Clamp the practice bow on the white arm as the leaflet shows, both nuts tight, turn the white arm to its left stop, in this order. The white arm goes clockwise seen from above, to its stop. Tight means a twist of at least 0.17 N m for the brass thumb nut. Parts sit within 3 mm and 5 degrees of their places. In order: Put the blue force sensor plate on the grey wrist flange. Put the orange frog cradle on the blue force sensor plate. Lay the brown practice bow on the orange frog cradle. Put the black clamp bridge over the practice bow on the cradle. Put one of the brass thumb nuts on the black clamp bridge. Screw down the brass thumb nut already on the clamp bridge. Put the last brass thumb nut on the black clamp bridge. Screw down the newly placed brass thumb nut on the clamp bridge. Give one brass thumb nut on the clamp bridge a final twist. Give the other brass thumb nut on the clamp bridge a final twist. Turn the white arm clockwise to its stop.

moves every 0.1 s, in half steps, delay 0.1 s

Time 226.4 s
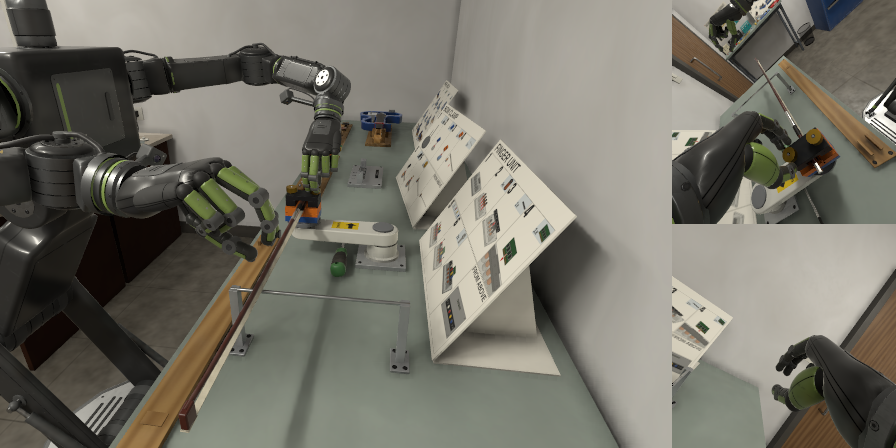C525 R478553345569570481568429482020t515529624i523564625m507565625r490540566l478539559e363526321 L489574462500600500521500598027t515474624i523432625m506432625r490459566l478461560e448521541

hold
L497500503
L498504501t500496500i500503500m500504500
L498504501
Lt500496500i500503500m500504500
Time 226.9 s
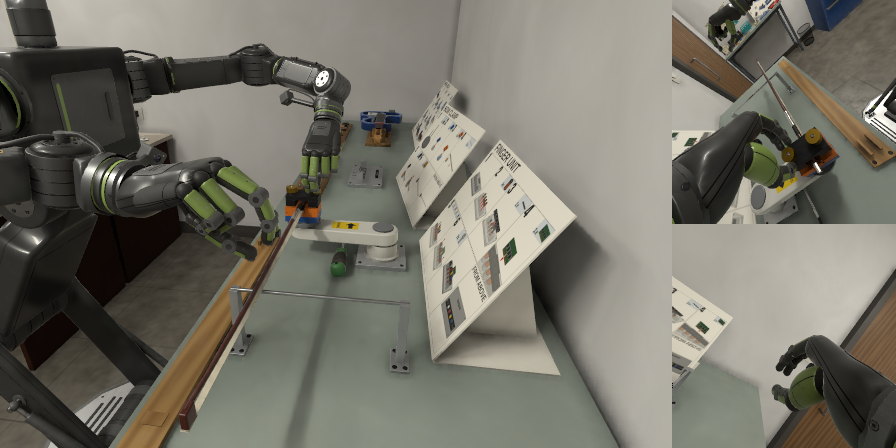C525 R478553345569570481567428482020t515529624i523564625m507565625r490540566l478539559e363526321 L489575462500600500522501598022t515471624i523434625m506435625r490459566l478461560e448522541

Lt500496500i500503500m500504500
Lt500501500i500503500m500499500
Li500504500m500499500
Lt501493499i500501500m500504499l501500499
Lt502482495i499506498m499510497r500500497l501500497
Lt502481494i499507497
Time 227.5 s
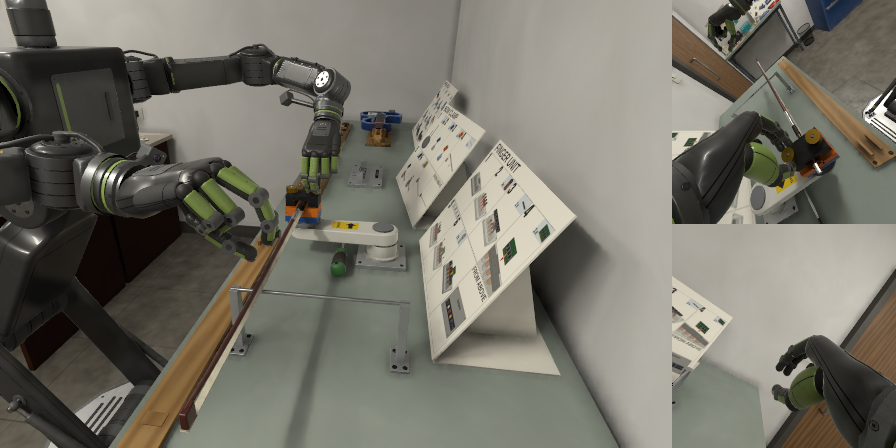C525 R478553345569570481567428482020t515529624i523564625m507565625r490540566l478539559e363526321 L489575462500600500522500598019t515470624i524436625m506437625r490459566l479461559e448522541

Lt502481493i499509497m499510496r500500497l501500497
Lt503480493i498510497r500500497l501499498
L498500501t503479493i498511497m500511495l501499498
Lr500500497l500500498
Ll500500498
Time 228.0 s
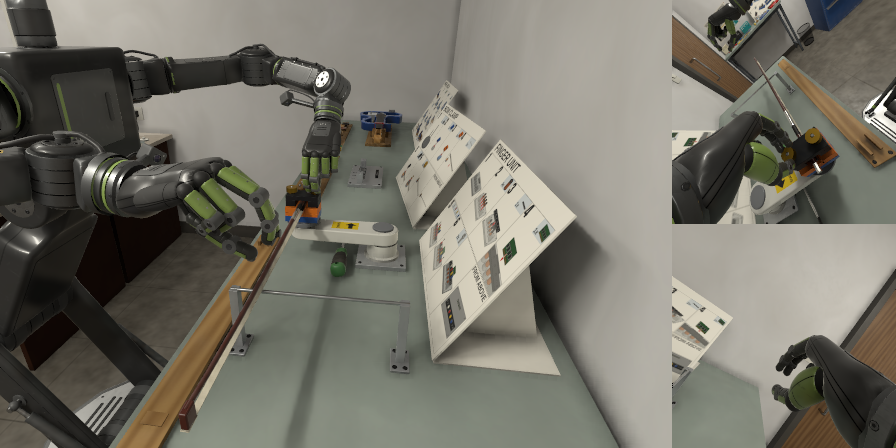C525 R478553345569570481567428482020t515529624i523564625m507565625r490540566l478539559e363526321 L489575462500600500522500598016t514468624i523437625m506438625r490460560l479460554e448522541

Lt503477491m500512495r500499497l500500498
Li498511496r500499497l500499498
Lt504474489i498513495m499513494l500499498
Lt504471488i498514494m499515493r500499498
L497500503500508500500i498514495l500499499
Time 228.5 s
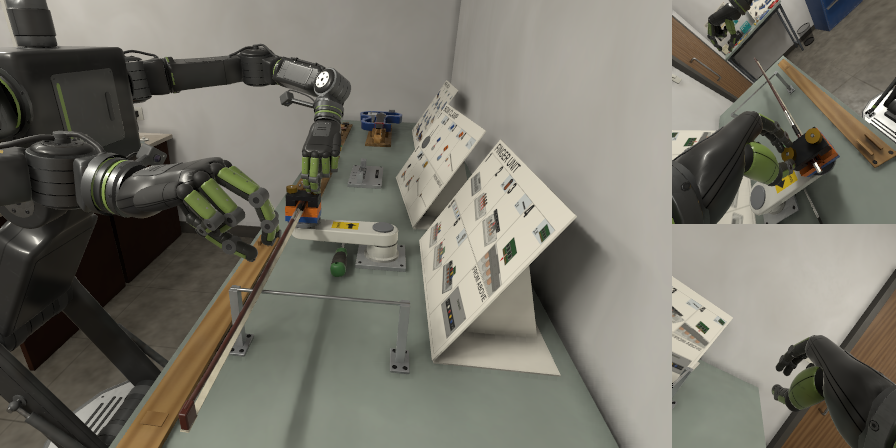C525 R478553345569570481567428482020t515529624i523564625m507565625r490540566l478539559e363526321 L489575462500600500522500598016t514468624i523437625m506438625r490459557l478459552e448522541

L498500501500518500500r500499499
L498500501500522500500r500498499
L497500503500524500500
L497500503500524500500
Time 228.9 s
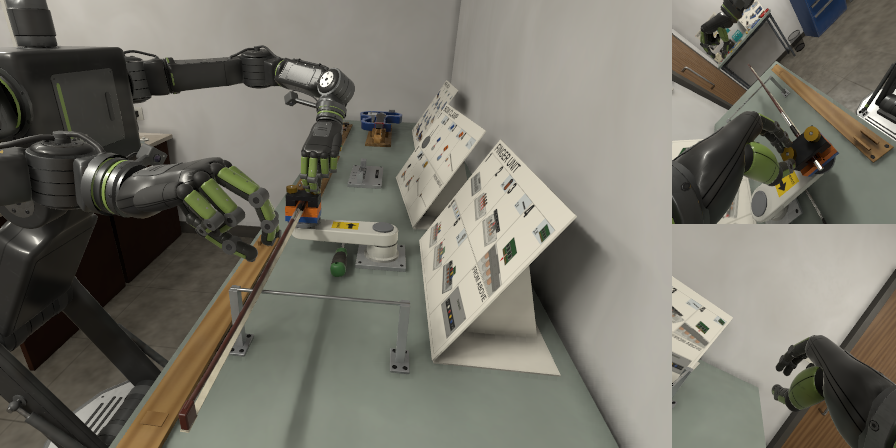C525 R478553345569570481568428482020t515529624i523564625m507565625r490540566l478539559e363526321 L489575462500600500534500594016t516468624i523437625m506438625r490457556l478458551e450523538

L497500503500522500500
L494500505500514500500
L494500505t499472488m500513494
hold
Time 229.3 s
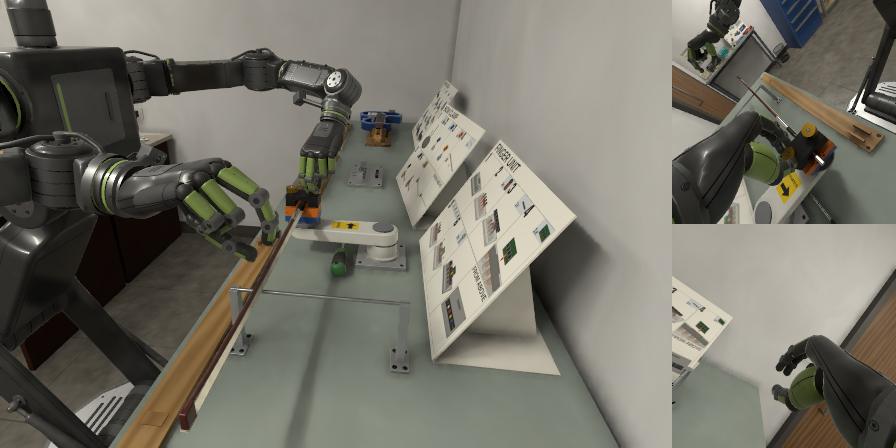C525 R478553345569570481568428482020t515529624i523564625m507565625r490540566l478539559e363526321 L489575462500600499545500589015t518468624i523436625m506439625r490457556l478458551e451524535

hold
L494500505500510500500
L494500505500520500500t497472488
L495500503502524501500
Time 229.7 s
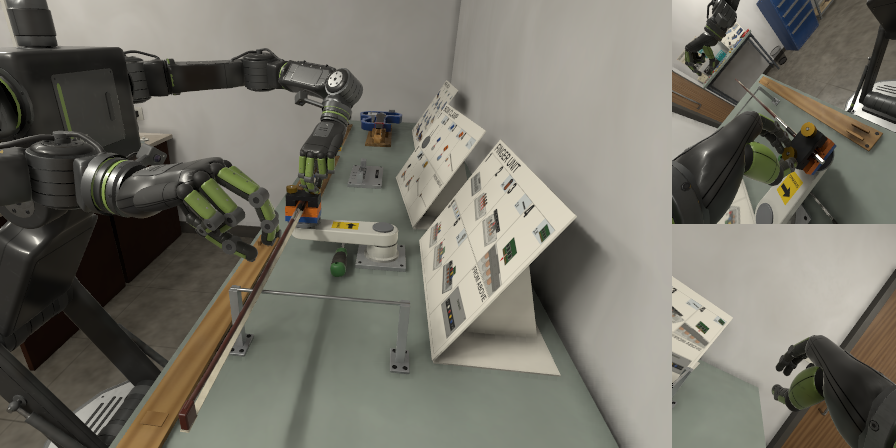C525 R478553345569570481567428482020t515529624i523564625m507565625r490540566l478539559e363526321 L489575462501600499551500586015t518467624i523436625m506439625r490457556l478458551e451524534

L494500505501526502500
L494500505499526502500
L493500504500522500500t495473488i498516494m500512494
L493500504500514500500
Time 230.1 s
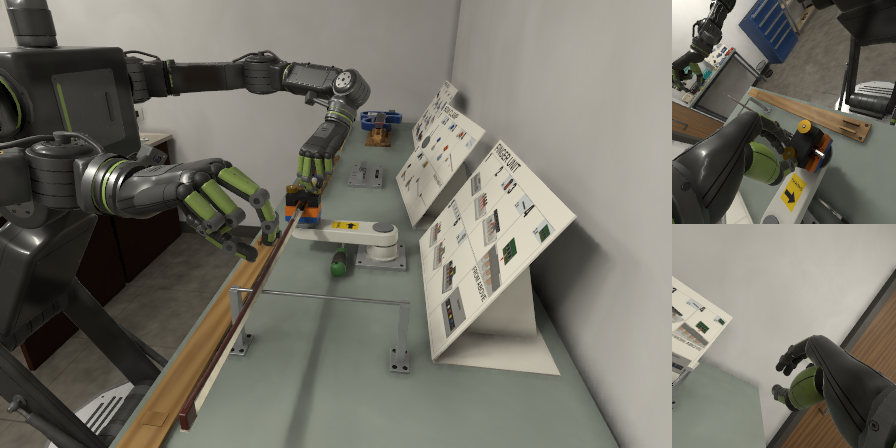C525 R478553345569570481568429482020t515529624i523564625m507565625r490540566l478539559e363526321 L490575462501600499565500576015t519467624i523436625m505440625r490457556l478458551e453525529

hold
hold
L494500505502512501500t493473489e503492482
L494500505502520501500
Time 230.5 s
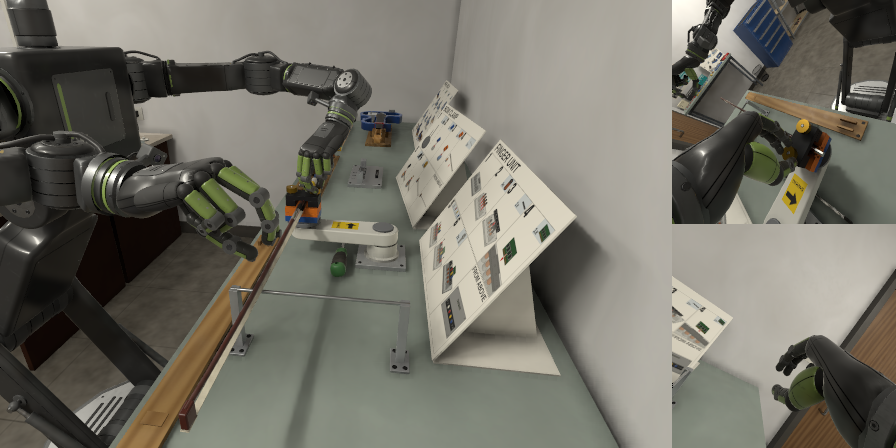C525 R478553345569570481568428482020t515529624i523564625m507565625r490540566l478539559e363526321 L490575462501600499568500573014t518467623i523436625m505440625r490457556l478458551e453525527

L494500505502522501500
L494500505499522502500
L494500505499516502500
Lt492473488
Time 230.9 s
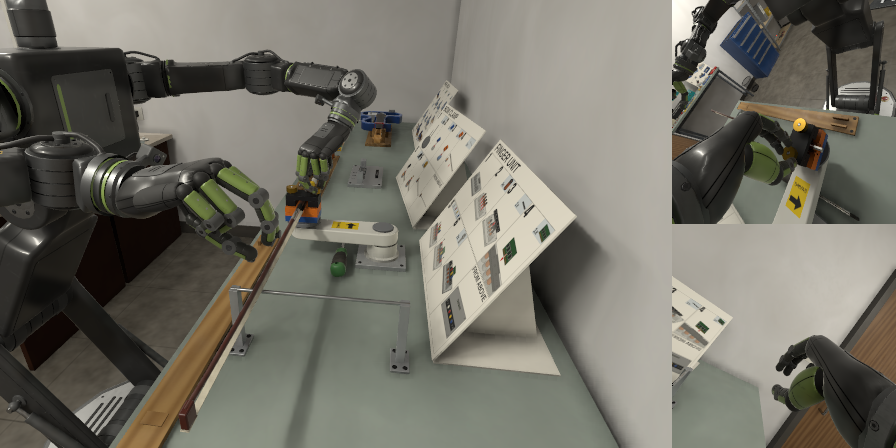C525 R478553345569570481567428482020t515529624i523564625m507565625r490540566l478539559e363526321 L490575462500600499577500564014t518467624i523436625m505440624r490457556l478458551e454525523

hold
hold
L497498503500500500500
hold
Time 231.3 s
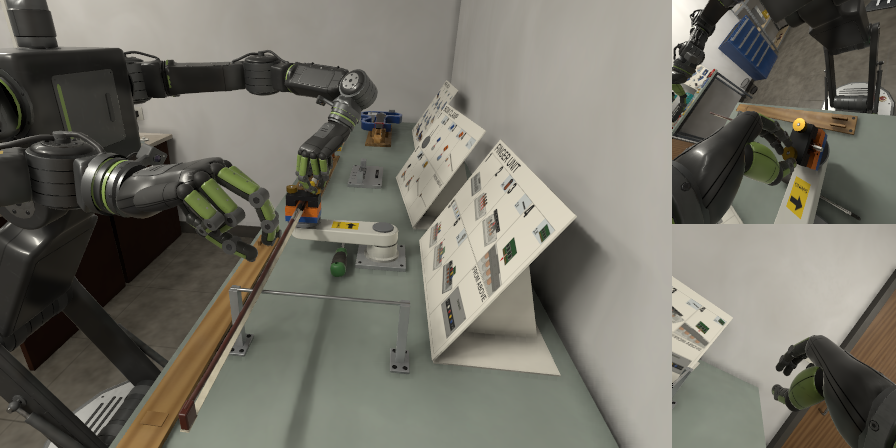C525 R478553345569570481567428482020t515529624i523564625m507565625r490540566l478539559e363526321 L490575462500600499577500564014t517467624i523436625m505440625r490457556l478458551e454525523

Lt491473488
hold
L498498501500500500500
hold
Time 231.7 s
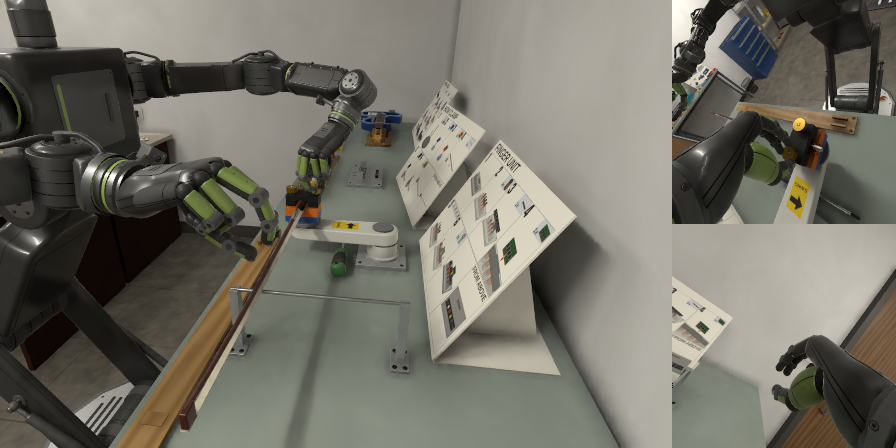C525 R478553345569570481567428482020t515529624i523564625m507565625r490540566l478539559e363526321 L490575462500600499577500564014t515467624i524436625m505439625r490457556l478458551e454525523

hold
hold
L495498503500494500500t497482494i499511497m501509496
L494498505499486502500t498495498i500503499m500503499
L494498505499484502500t500501500i500499500m500499500
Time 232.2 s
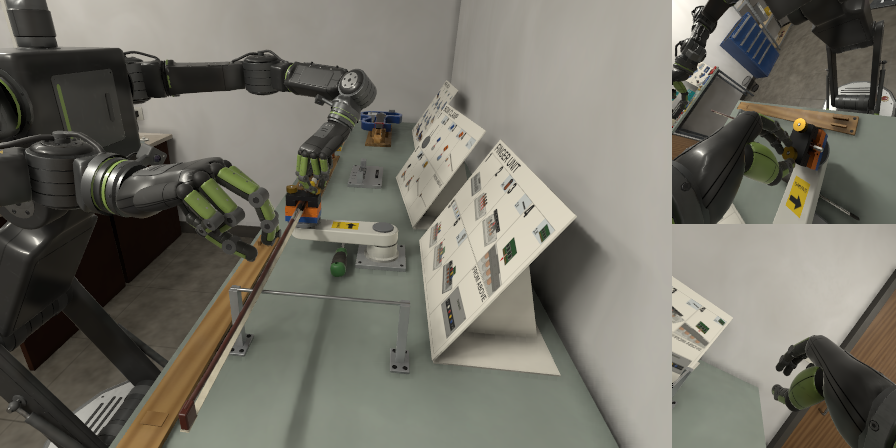C525 R478553345569570481568428482020t515529624i523564625m507565625r490540566l478539559e363526321 L490575462501600499574500568015t515467624i524436625m505439625r490457556l478458551e454525525

L494496505500484500500t500503500i499496500m500496500
L496490505500488500500t500504500i499495500m500495500
L497484503500492500500i500496500
L498488501500496500500i500501500
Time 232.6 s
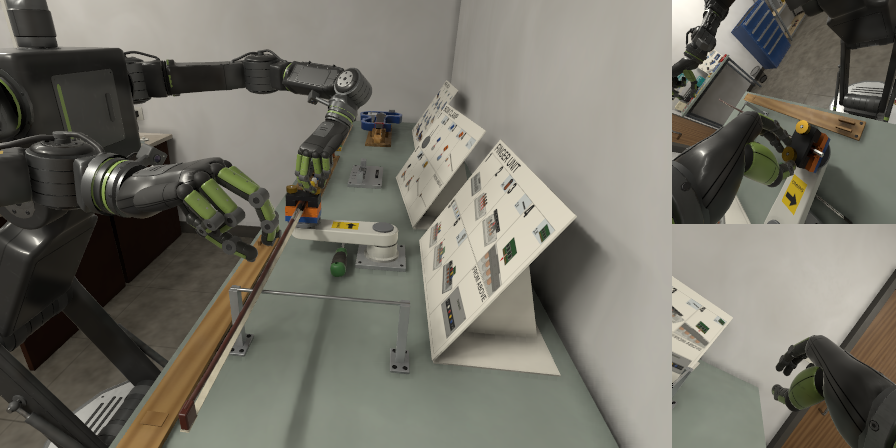C525 R478553345569570481567428482020t515529624i523564625m507565625r490540566l478539559e363526321 L489574463500600500566500575023t515471624i523432625m505435625r490457556l478458551e453524528

Lt500502500i500502500m500498500r500501502l500500502
Li500501500m501498500r500502506l501502505
Lr500502504l500501503
L497496503500498500500t501503500i500497500m501497500r500502506l501502505
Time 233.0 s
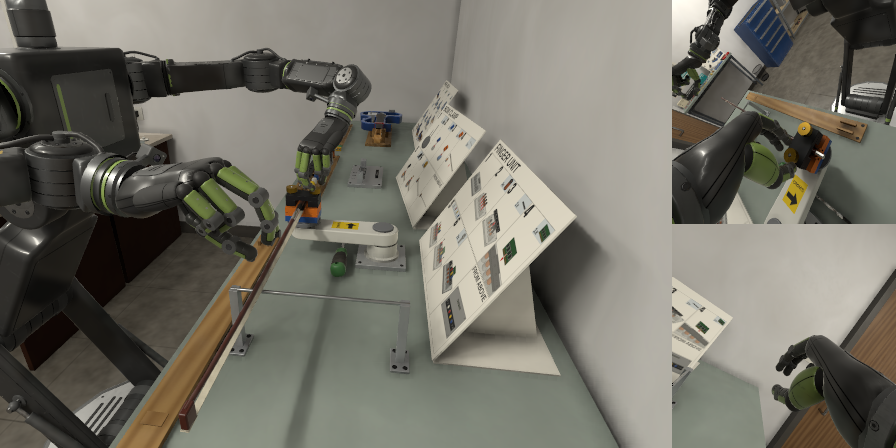C525 R478553345569570481567428482020t515529624i523564625m507565625r490540566l478539559e363526321 L489573462500600500566500576026t514473624i523432625m505432625r490458560l478460554e453524528

L495486503500490500500r500501505
L493478504500480500500l501501504
L486482506498464499500e485484546
L479492507498450499500r500500501e475486564
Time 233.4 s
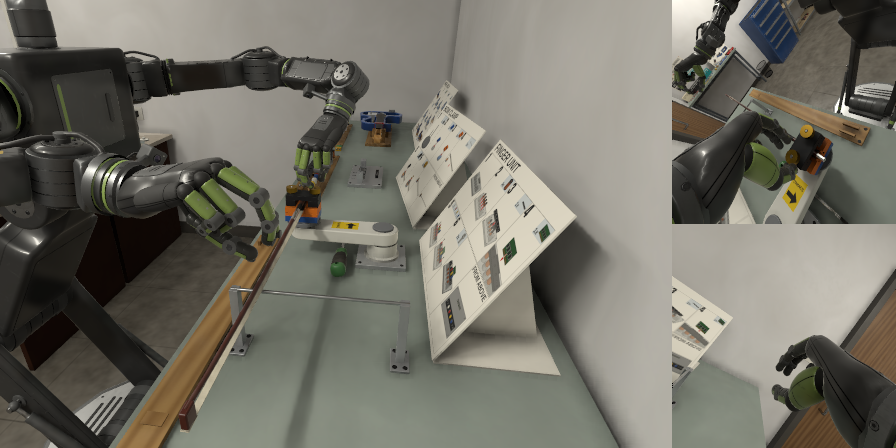C525 R478553345569570481567428482020t515529624i523564625m507565625r490540566l478539559e363526321 L488570463500600500557500582031t515476624i523430625m506430625r490460565l479461559e451522534

L477498506500442500500e474488561
L477500506500440500500t500501501e471482558
L479498507498442499500
L480498505498442499500
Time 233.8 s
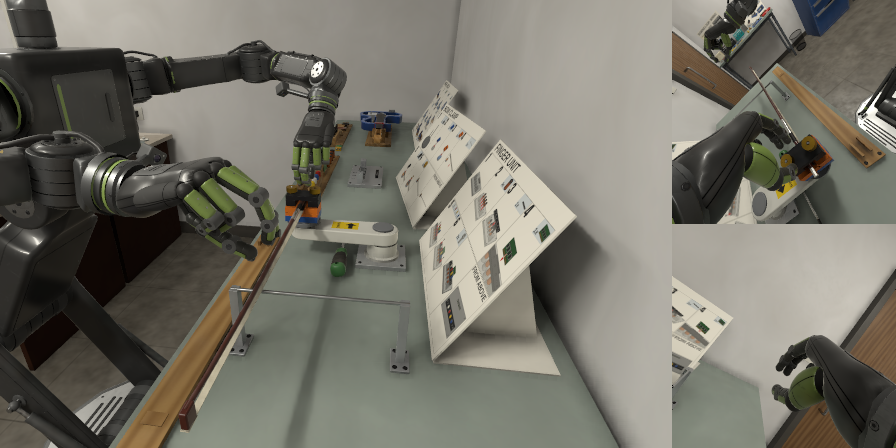C525 R478553345569570481567428482020t515529624i523564625m507565625r490540566l478539559e363526321 L484570464500600500517500599032t515477624i523430625m506430625r490460566l479461559e445518547

L478500504498440499500
L478498504500440500500e473460528
L476498505499442502500e477452516
L476498504498444501500
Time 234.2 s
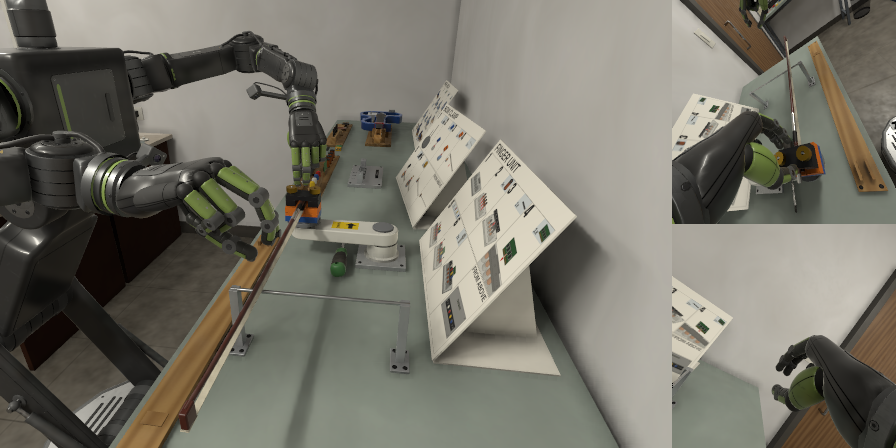C525 R478553345569570481567428482020t515529624i523564625m507565625r490540566l478539559e363526321 L480571464501600500473500596033t515477625i523430625m506430625r490460566l479461559e439510554

L480498503498452501500
L487498502500464500500
L491500504500480500500
hold
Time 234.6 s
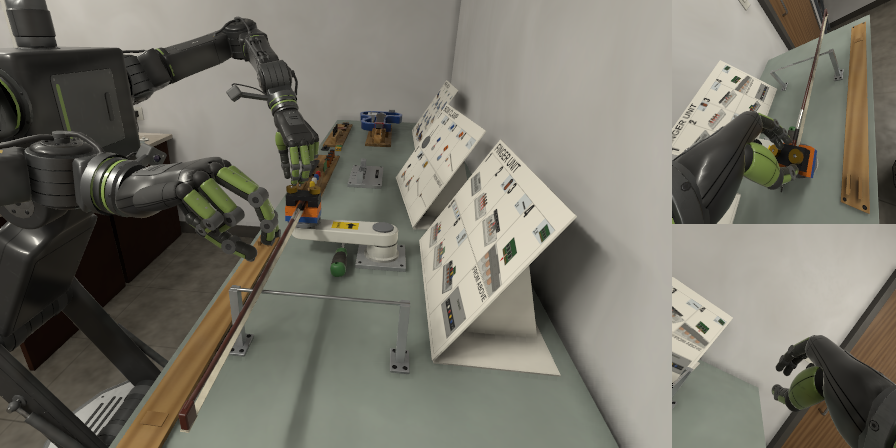C525 R478553345569570481567428482020t515529624i523564625m507565625r490540566l478539559e363526321 L476571465501600500444501583033t515477625i523430625m506430625r490460566l479461559e437504554

L499498502
hold
hold
hold
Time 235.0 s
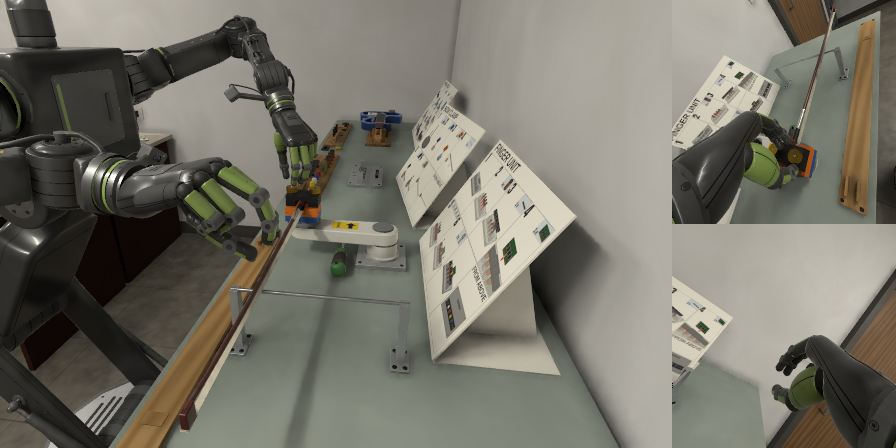C525 R478553345569570481568428482020t515529624i523564625m507565625r490540566l478539559e363526321 L476571465500600499443501582033t515477625i523430625m506430625r490460566l479461559e437504554

L496510501
L496520501t500498499i500499500
L496524501t500499500i500501500m500501500
L496518501
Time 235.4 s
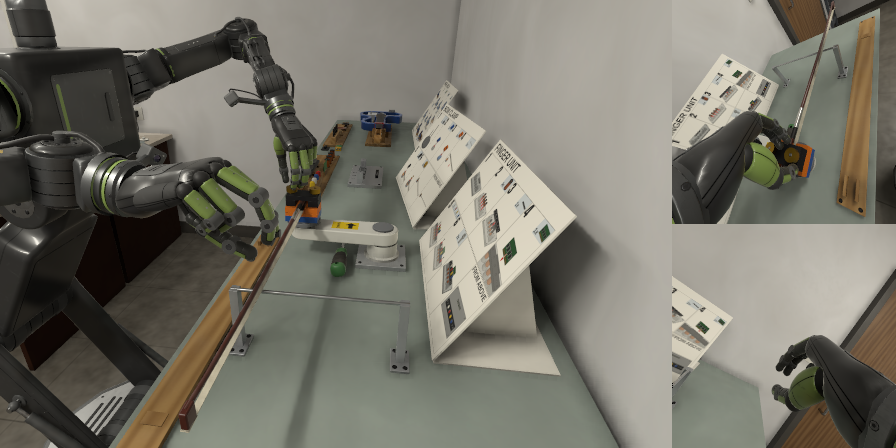C525 R478553345569570481567428482020t515529624i523564625m507565625r490540566l478539559e363526321 L476575464500600499443501582031t515476624i523429625m506430625r490460566l479461559e438506554

L496510501e504498493
hold
hold
L498498501500500500500t500495500i500504500m500505500
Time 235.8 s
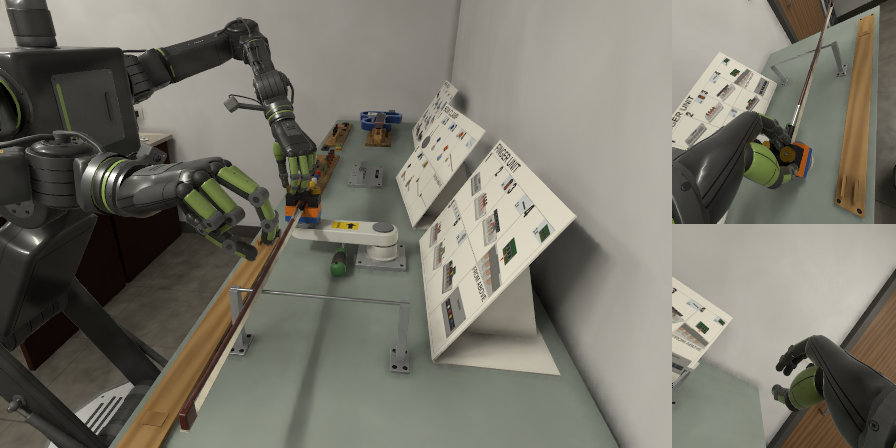C525 R478553345569570481567428482020t515529624i523564625m507565625r490540566l478539559e363526321 L476576464500600499443501582031t515476625i523431625m506431625r490460566l479461559e438505553

hold
Li500504500
Lt500497499i500501500m500501499
Lt500492497i500502499m500503498r500500498l500500498
Lt501483495i499506498m500507497r500500497l500500497
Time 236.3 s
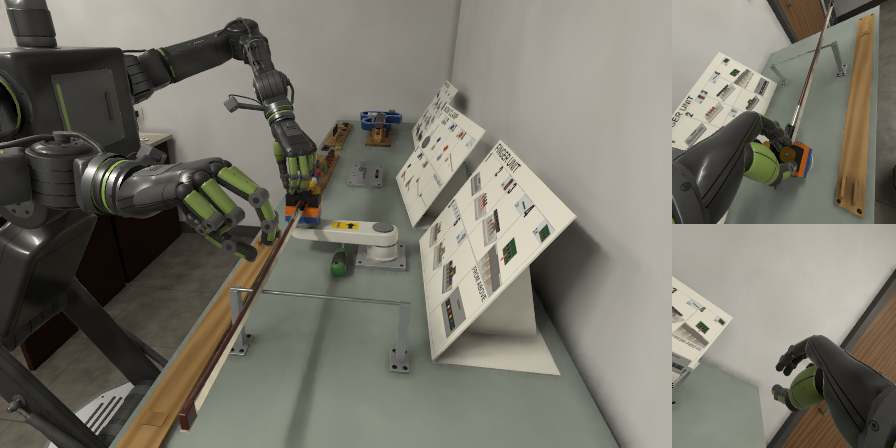C525 R478553345569570481568428482020t515529624i523564625m507565625r490540566l478539559e363526321 L476576464500600500443500582020t515469624i523435625m506435625r490460565l479461559e438505553

Lt502477492i499510497m500511496
Lm500512495r500500497l501499497
Lt502478491i499510497m500514495r500500497
Lt502481493i499508498m499512496l501499498
